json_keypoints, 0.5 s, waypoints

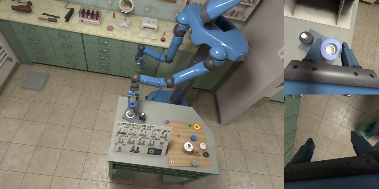R 335 -390 836, 0 0 -100, 0 100 0, 94. L 724 147 1045, 32 53 -78, 85 -53 -1, 51. Base. Camera 1170 714 2287, -38 -41 -83, -86 49 15
{"right": {"points": [335.2, -389.7, 956.3, 335.1, -446.7, 836.3, 335.2, -332.7, 836.3]}, "left": {"points": [685.2, 83.6, 1139.5, 753.7, 128.9, 1045.1, 693.7, 165.9, 1045.7]}, "base": [0.0, 0.0, 0.000]}

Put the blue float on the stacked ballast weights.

{"right": {"points": [334.9, -389.3, 956.6, 334.9, -446.4, 836.6, 335.0, -332.4, 836.6]}, "left": {"points": [684.8, 85.7, 1089.1, 752.2, 130.6, 994.4, 695.4, 166.3, 994.7]}, "base": [-0.1, 0.0, 0.000]}
